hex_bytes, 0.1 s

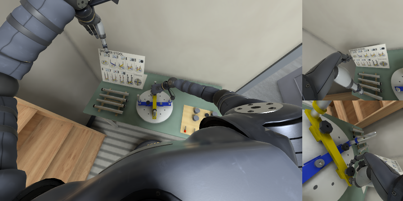R 31 732 460, -9 93 36, -97 0 -25, 19, tips 5 23 124, 26 69 126, 7 45 69, -10 40 63, -22 41 56. L -211 280 447, 0 100 0, 34 0 -94, 96, tips 15 12 123, 21 -106 124, 4 -106 125, -13 -107 122, -28 -104 102. Base. Head -20 62. Camera 820, 0 88 47, 100 0 0

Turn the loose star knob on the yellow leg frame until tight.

800800800800800800F0F82982E8027EA7D67F6800800800800800800800800800800800800800800800000800800800800800800800800800800800800800800800800800800800800
